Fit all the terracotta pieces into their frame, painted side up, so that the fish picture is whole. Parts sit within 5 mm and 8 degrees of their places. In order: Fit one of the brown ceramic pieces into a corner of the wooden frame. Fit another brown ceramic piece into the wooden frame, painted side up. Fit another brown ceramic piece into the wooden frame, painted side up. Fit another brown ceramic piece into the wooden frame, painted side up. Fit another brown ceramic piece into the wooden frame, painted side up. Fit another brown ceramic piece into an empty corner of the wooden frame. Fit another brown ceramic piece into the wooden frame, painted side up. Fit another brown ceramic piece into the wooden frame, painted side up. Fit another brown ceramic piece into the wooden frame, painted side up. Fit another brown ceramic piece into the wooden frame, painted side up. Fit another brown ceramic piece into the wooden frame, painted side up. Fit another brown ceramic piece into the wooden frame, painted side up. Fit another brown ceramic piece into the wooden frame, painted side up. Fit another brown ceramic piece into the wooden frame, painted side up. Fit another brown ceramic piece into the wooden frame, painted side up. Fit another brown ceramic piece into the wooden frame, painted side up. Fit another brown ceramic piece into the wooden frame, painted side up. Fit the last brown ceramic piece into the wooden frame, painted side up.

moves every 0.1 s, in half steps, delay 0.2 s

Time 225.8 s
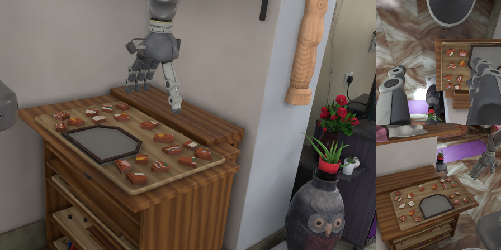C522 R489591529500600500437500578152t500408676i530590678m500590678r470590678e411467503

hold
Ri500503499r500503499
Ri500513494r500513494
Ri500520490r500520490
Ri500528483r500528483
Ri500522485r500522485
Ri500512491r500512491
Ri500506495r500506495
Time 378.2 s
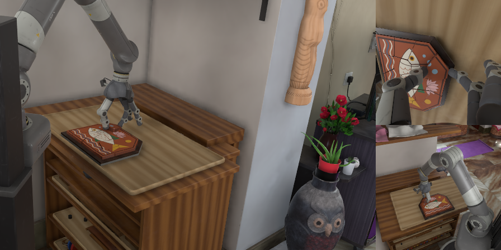C522 R446661633491599492566512574049t500463676i530610668m500535678r470609669e411522582

R499480498t500496500i500501499m500505500r500501499
R499464498t500488500i500508495m500513500r500508494
R499450498t500485500i500511492m500515500r500512491
R499442498i500511492r500512491
R495440491500500500500i500507494r500508494
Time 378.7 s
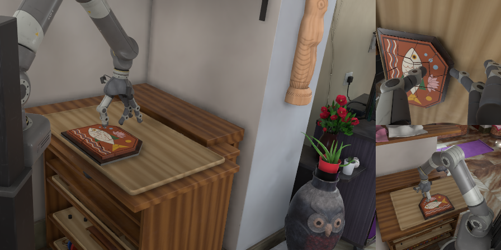C522 R446656632491599492567512574059t500458676i530612667m500540678r470611668e410520580

R489440483501500497500r500505496
R483438472503500497500i500501498
R481438465503500497500i500504496
R482438462503500497500i500503497
R481442465503500497500i500503497
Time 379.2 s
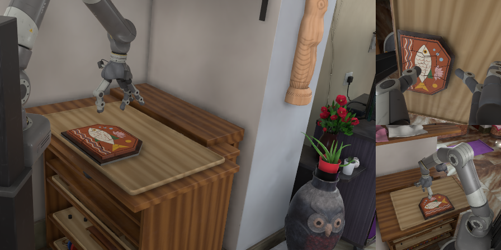C522 R443640629493600494567510574083t500446676i530620661m500552678r470624657e404511568

R481450465502500495500
R480462463500500496500i500503497
R480478463501500497500i500503497
R481494465503500497500i500503497
R482500468503500497500i500503497
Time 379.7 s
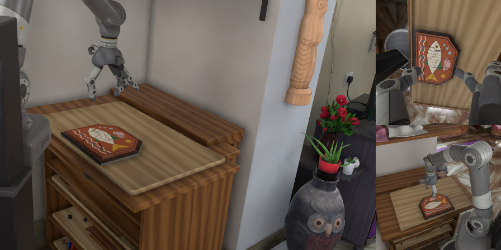C522 R438625619497600498567504574083t500446676i530618663m500552678r470625657e397502550

R485500471501500497500i500505496
R491500482
R495500493499500498500i500505496
Ri500505496
R499500498500500500500i500504496
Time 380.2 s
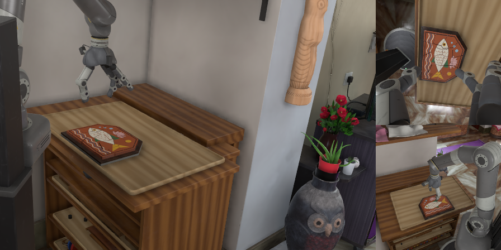C522 R434624611500600500567500574083t500446676i530619662m500552678r470625657e394499540

hold
Ri500504496
Ri500503497
hold
hold
Ri500503497
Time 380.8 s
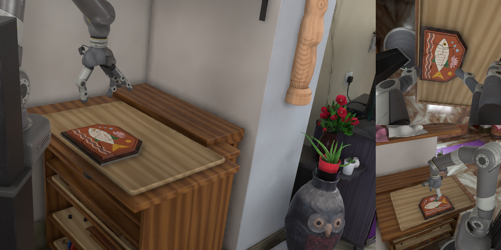C522 R434624610500600500567500574083t500446676i530620661m500552678r470625657e394499539

hold
Ri500503497
Ri500503497
Ri500503497
Ri500503497
Ri500503497
hold
Ri500505496
Ri500506495
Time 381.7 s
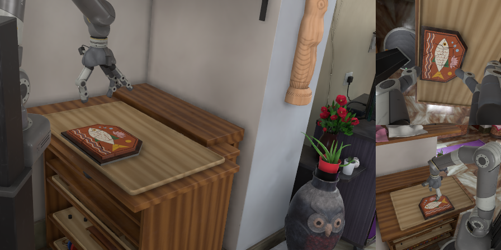C522 R434624610500600500567500574083t500446676i530616665m500552678r470625657e394499539

hold
Ri500505496
Ri500505496
Ri500505496
Ri500503497
hold
Ri500502498
done
